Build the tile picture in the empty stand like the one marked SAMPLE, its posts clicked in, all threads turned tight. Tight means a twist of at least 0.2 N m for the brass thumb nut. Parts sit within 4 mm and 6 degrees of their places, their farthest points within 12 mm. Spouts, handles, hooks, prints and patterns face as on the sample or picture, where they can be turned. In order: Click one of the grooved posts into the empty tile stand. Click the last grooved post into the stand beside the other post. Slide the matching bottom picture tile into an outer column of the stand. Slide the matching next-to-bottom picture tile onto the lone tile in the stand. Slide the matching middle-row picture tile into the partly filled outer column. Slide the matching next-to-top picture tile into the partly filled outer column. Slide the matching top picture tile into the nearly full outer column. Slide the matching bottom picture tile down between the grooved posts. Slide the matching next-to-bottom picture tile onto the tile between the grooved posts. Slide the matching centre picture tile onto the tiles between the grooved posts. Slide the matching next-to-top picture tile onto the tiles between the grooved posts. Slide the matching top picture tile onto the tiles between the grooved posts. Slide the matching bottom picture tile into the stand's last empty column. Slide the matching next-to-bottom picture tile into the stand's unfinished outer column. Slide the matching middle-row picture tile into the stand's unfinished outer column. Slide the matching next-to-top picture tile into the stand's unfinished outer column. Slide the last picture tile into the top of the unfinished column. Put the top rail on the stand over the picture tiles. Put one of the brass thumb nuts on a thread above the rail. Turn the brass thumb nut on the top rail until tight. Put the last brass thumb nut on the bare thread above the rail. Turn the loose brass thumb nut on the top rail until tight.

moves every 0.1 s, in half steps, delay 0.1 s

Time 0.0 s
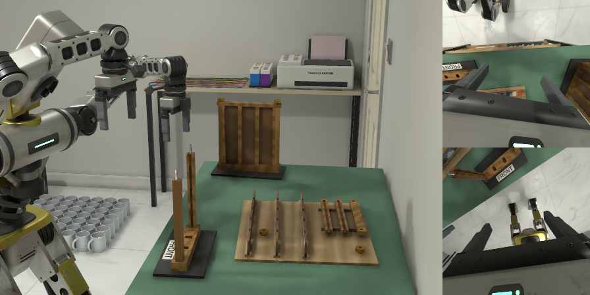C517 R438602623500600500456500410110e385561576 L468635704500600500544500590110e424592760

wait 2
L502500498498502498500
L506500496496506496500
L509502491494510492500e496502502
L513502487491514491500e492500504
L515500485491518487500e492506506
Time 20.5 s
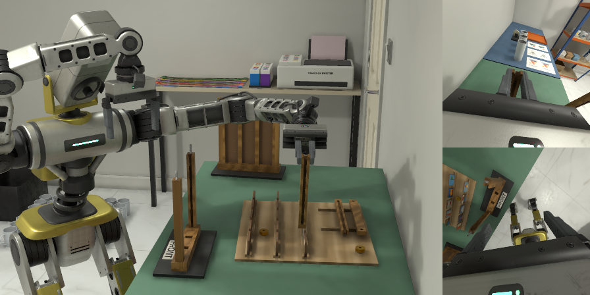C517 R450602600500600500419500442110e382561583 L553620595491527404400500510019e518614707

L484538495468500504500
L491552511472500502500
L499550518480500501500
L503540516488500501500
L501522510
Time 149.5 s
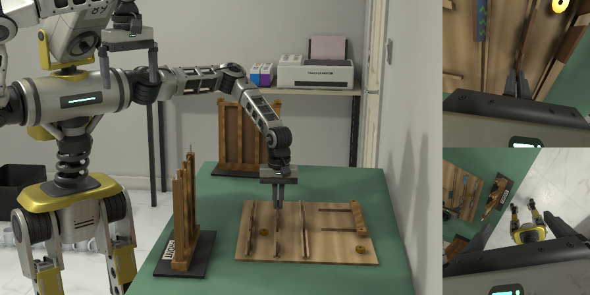C517 R450572600500600500419500442110e382532583 L545682672500600500400500509005e510593726

L492428495
L483416487
L464418468500502500500
L445428453
L434436444
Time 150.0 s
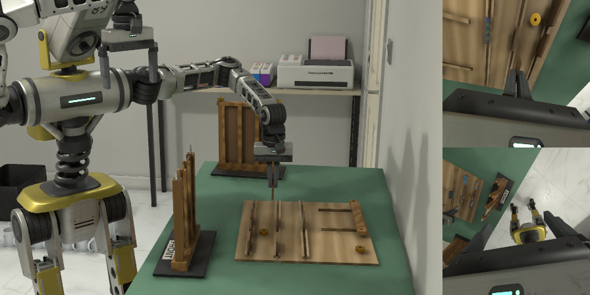C517 R450572600500600500419500442110e382532583 L539662667500600499400500509006e508589730

L432438442
L432440442
L432440444
L432440444
Re498500500 L432438442500502500500e529508444
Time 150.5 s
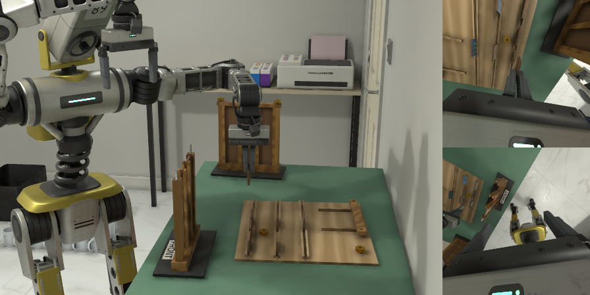C517 R450572600500600500419500442110e382532583 L520645652500600500400500509006e511591725

L432438442e532502432
L432438442e531498424
L432440442
L432442442
L428448440
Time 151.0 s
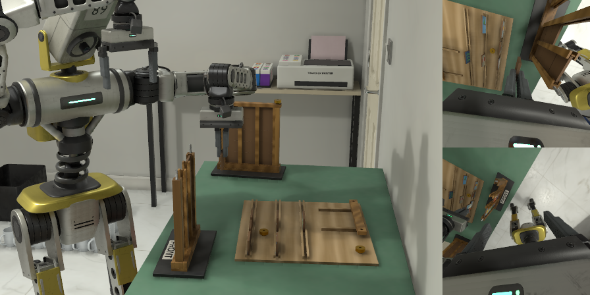C517 R450572600500600500419500442110e382532583 L504630637501600499401501510006e519592706

L426458437e510472399
L428470436502502500500e502454404
L432482442e494458412
L445492455e492468436
L462498468e491474458
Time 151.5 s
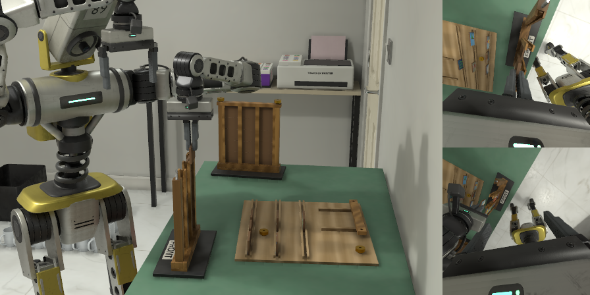C517 R450572600500600500419500442110e382532583 L483619620501600501401501511006e521584679

L481500483e495484480
hold
hold
hold
hold
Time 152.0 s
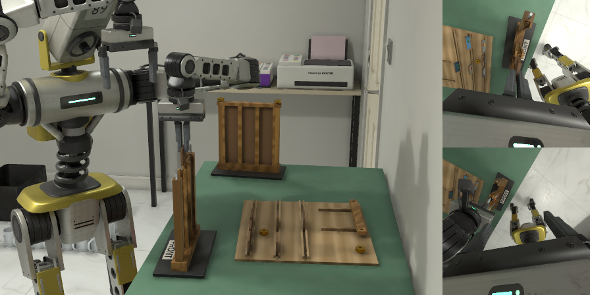C517 R450572600500600500419500442110e382532583 L479619617500600500401500511006e520580674

L500508500498500500508
L502518502
L502522502498500502500
L500524500
L500534500
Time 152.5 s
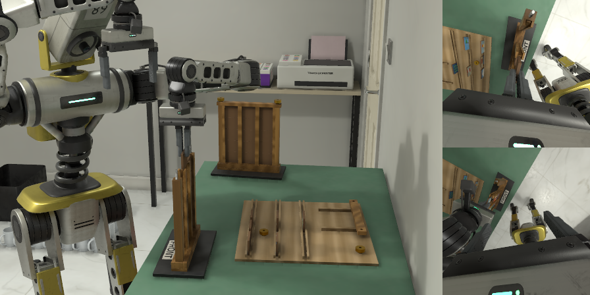C517 R450572600500600500419500442110e382532583 L479623617500600499401500511006e520582675

L500546500
L502554500
L500556500
L500554500
L502548500
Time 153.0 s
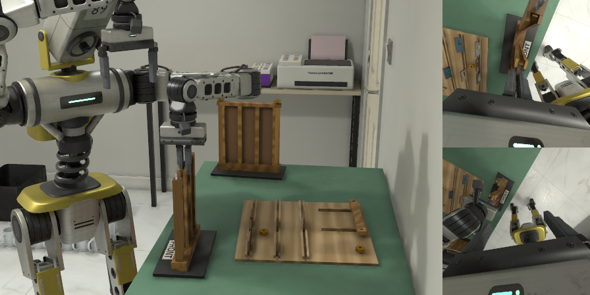C517 R450572600500600500419500442110e382532583 L479635617500600499401500511006e521588676

L502536500
L500526500
hold
L500504500
hold
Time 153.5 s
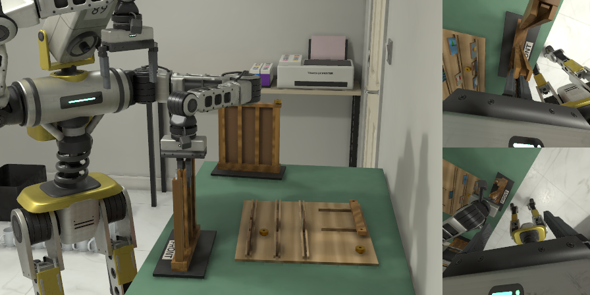C517 R450572600500600500419500442110e382532583 L479643617500600499401500511006e521592676

hold
L502500500500500500513
hold
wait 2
L498490500
L498470500
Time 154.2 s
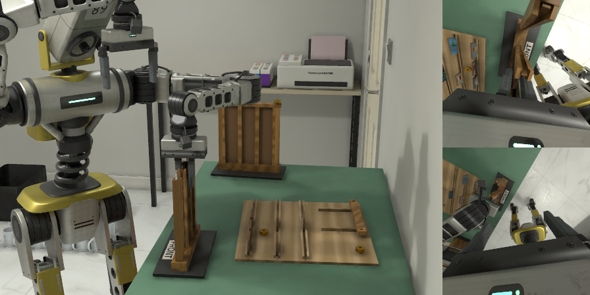C517 R450572600500600500419500442110e382532583 L479643617500600499401500511019e521592676

L500446500
L500424500e498458496
L520428499e498462506
L554452499
L580488501
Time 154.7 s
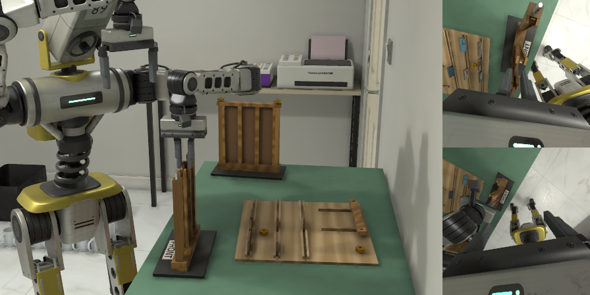C517 R450572600500600500419500442110e382532583 L480630617500600499401500511019e521584677

L586526501
L582554501502498498500
L578568499
L574572497
L572572499
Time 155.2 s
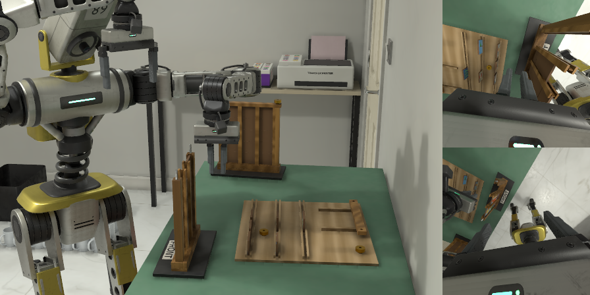C517 R450572600500600500419500442110e382532583 L500634617500600500401500510019e521589686

L572572499
L574572499
L574570499
L572570499500498500500
L568568498
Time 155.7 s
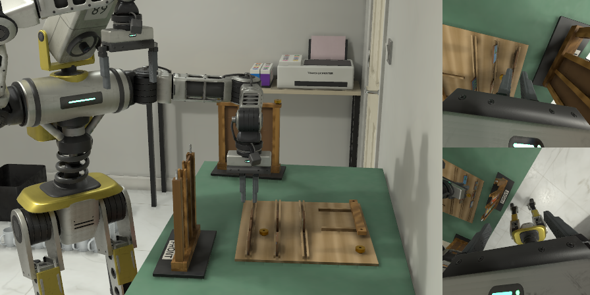C517 R450572600500600500419500442110e382532583 L523656617500600500401500510019e521596688

L564564498
L554552501e499512482
L540538499
L524522498
L508510499
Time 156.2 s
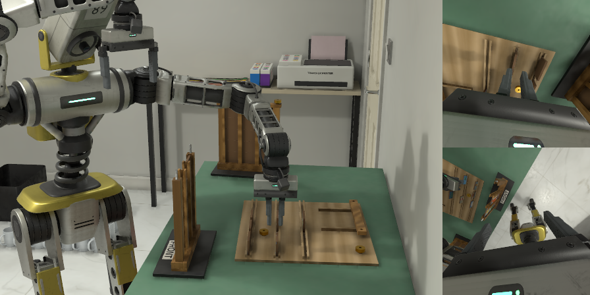C517 R450572600500600500419500442110e382532583 L539671617500600500400500510019e521600684

hold
hold
hold
hold
L500520498
L498540498
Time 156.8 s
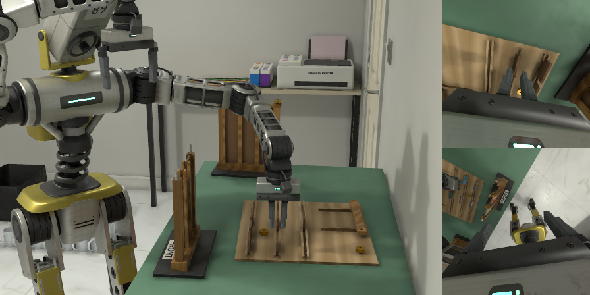C517 R450572600500600500419500442110e382532583 L540672616500600500400500510019e521601684

L498548498
L500540498
L500524500
L500508500
hold
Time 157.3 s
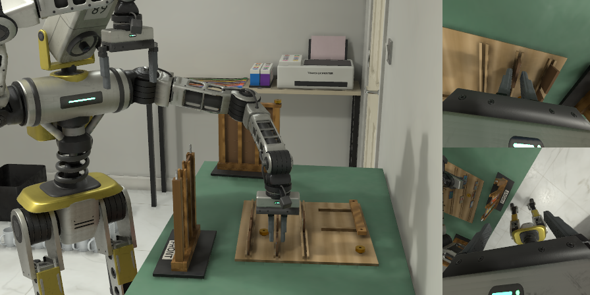C517 R450572600500600500419500442110e382532583 L539682616500600500400500510019e520605682

L500500500500500500496
hold
hold
L500500500500500500496
hold
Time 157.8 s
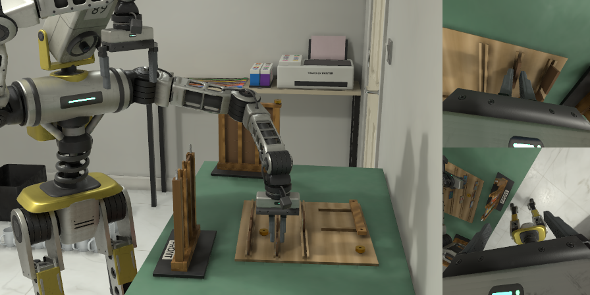C517 R450572600500600500419500442110e382532583 L539682616500600500400500510011e520605682

L500500500500500500497
hold
L500500500500500500497
hold
hold
